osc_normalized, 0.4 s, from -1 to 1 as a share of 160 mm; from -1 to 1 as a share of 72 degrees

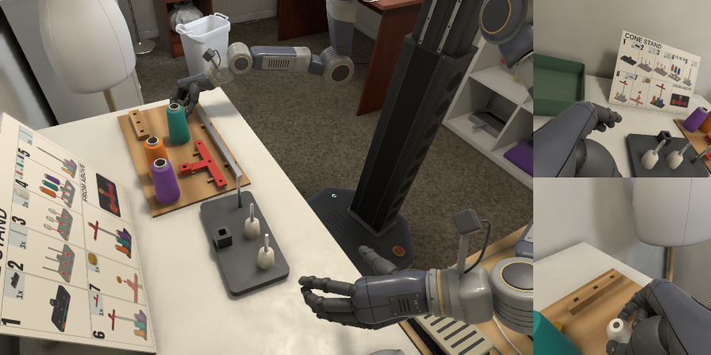R 510 -379 40, 65 26 -71, 37 -93 0, 14, tips 15 26 125, 15 68 126, 6 43 74, -10 40 66, -21 39 60. L 573 298 170, -9 -82 -57, -99 11 0, 96, tips 15 12 123, 21 -106 124, 4 -106 125, -13 -107 122, -28 -104 102. Base. Camera 843 442 663, -44 -53 -72, -79 61 3

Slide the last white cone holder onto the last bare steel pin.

[-0.001, 0.002, 0.073, 0.000, 0.000, 0.000, 1.00, 0.006, 0.072, -0.021, 0.008, -0.064, -0.022, 0.001, -0.001, -0.032, 0.001, 0.001, -0.031, 0.005, 0.006, -0.030, 0.000, 0.000, 0.000, 0.000, 0.000, 0.000, -1.00, 0.000, 0.000, 0.000, 0.000, 0.000, 0.000, 0.000, 0.000, 0.000, 0.000, 0.000, 0.000, 0.000, 0.000, 0.000, 0.000, 0.000, 0.000]
